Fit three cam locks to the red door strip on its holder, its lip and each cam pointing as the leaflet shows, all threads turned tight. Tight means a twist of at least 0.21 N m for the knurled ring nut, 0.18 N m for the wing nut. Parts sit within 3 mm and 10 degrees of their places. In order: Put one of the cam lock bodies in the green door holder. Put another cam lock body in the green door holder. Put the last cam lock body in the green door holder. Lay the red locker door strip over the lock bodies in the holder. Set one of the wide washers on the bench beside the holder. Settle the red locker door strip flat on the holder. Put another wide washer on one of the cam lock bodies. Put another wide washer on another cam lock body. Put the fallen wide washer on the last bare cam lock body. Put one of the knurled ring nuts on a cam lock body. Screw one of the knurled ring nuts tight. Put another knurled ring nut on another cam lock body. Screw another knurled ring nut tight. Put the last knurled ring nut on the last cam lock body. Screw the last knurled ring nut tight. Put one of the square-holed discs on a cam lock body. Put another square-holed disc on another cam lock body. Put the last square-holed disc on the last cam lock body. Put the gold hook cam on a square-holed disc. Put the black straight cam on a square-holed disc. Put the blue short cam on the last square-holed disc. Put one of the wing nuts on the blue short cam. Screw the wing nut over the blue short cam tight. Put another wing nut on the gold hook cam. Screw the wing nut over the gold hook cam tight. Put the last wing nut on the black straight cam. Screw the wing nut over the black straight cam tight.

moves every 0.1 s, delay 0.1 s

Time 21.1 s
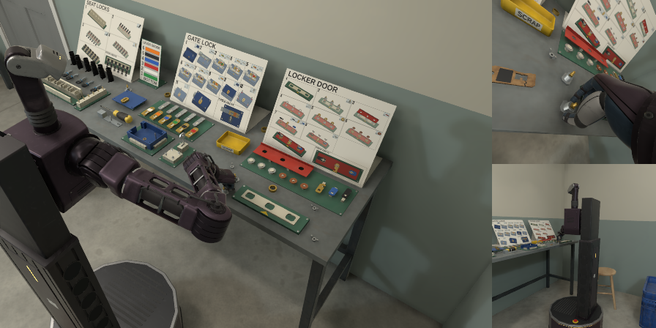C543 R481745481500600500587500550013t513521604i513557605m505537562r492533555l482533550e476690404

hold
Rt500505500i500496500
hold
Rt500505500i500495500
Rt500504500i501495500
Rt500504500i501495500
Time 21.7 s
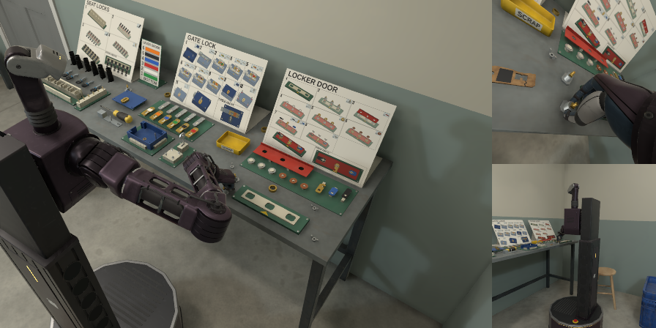C543 R481745481500600500587500550006t513526605i513552606m505537562r492533555l482533550e476690404

Rt500501500i500498500
Rt500505498i500494498m500500499r500500499l500500499
Rt501509497i501491497m500500497r500500497l501500498
hold
Rt501510497i502491497m500500497l501500498
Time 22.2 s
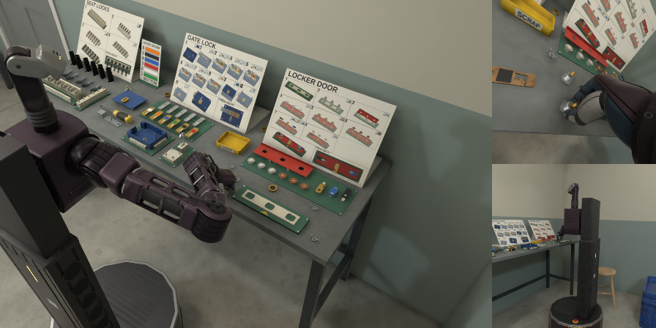C543 R481745481500600500587500550005t513527604i513551605m505537560r492533553l482533548e476690404

Rm500500497r500500498l501500498
Ri501491497r500500498
Rm500500497r500500498l500500498
R499499500
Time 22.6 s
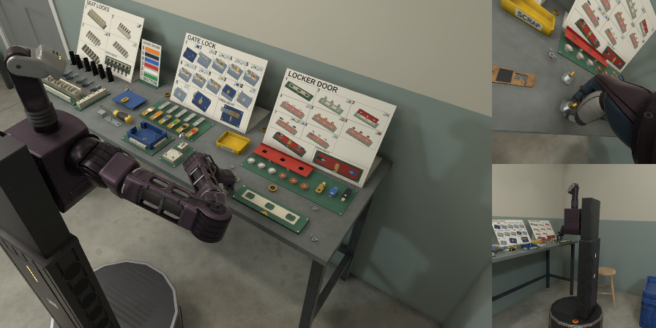C543 R481745481500600500587500550004t513527604i513551605m505537557r492533551l483533546e476690404

R499494500m500500498r500500498l500500498
R499487500m500500498r500500498
R500475500500499500500
R505466498500498500500
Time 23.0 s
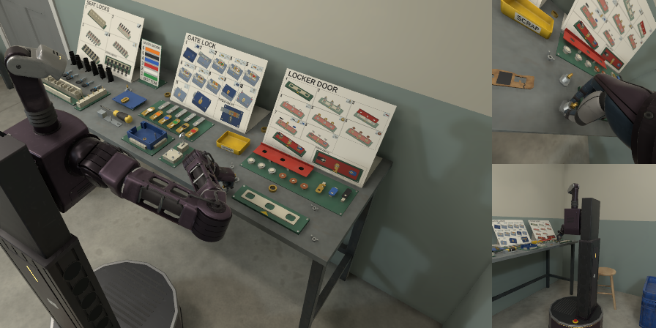C543 R481740481500600500586500550004t513527604i513551605m506537554r492533549l482533545e477687403

R520465490500495500500t501509498m500501498r500501499l500501499
R536472480500492500500
R548483473500490500500
R554492469500489500500
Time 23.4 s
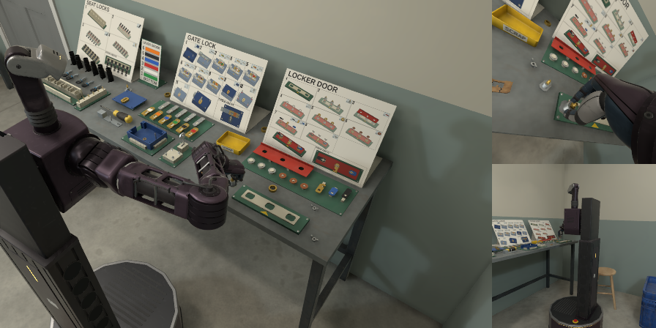C543 R493729474500600500581500558005t513527605i513551605m506538552r492534548l482534544e474662397

R556497468500488500500t501510497r500501499l500501499e487458495
R555499469500487500500e492468502
R549499473501489500500e498475511
R542498478500491499500e501488510
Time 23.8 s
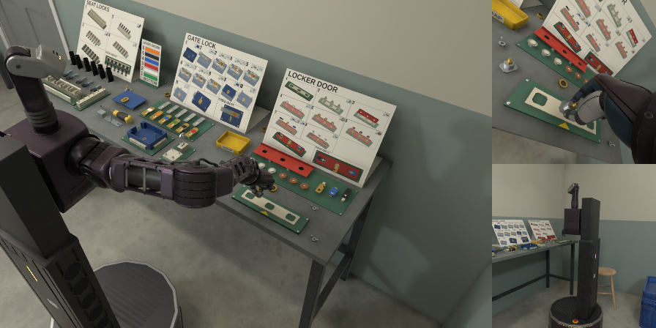C543 R515729461499600500570501571005t513527604i513551605m506538552r492535547l482535543e471647397

R539498480500493498500r499501499e502513496
R539502479500493499500
R538507478501492500500
R528516485500492500500
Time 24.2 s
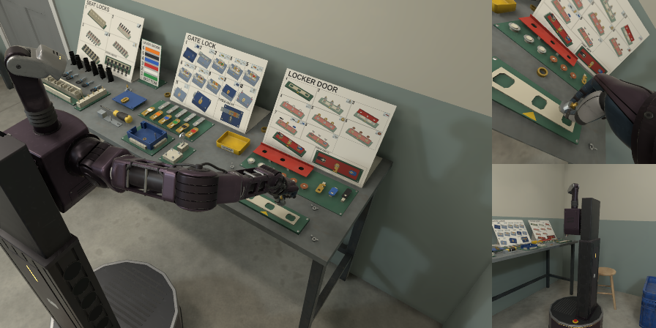C543 R531730452500600501563500577005t513527604i513551605m506538552r491536547l482535543e472657394

R515522493
R504520498499497499500
R500514500
R499507500
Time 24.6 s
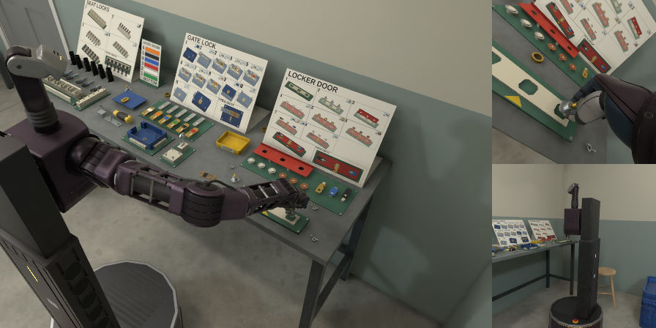C543 R535737450500600500559500581005t513527604i513551605m506538552r491536547l482535543e474665395

hold
hold
hold
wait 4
R499502501501501498500
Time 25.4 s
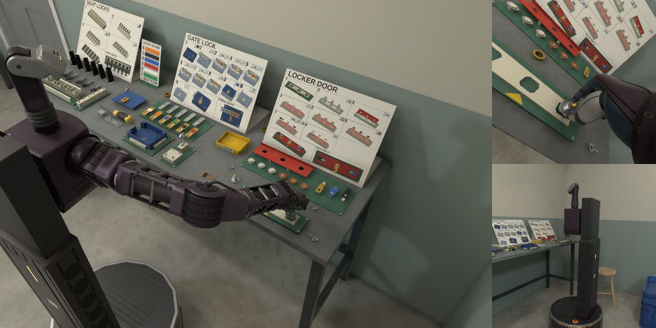C543 R535738450501600500559499581005t513527604i513551605m506538552r491536547l482535543e474665395

R500505501502502495500
R499505501502502493500
R499504501501501492500
R498503500501500492500
